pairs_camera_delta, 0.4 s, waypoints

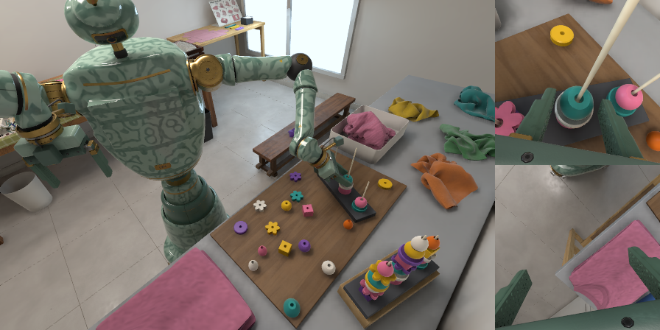R -392 27 555, 9 72 68, 97 -21 10, 110. L 346 44 834, 80 49 36, -10 68 -72, 49. Base. Camera 733, -9 -73 -68

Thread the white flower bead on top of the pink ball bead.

R: position x=+0 y=+0 z=+0 | L: position x=-70 y=+6 z=-6 rotation rx=+0.4 ry=+4.4 rz=+4.7 grip=+12 | base forward=+0 left=+0 turn_left=+0.0
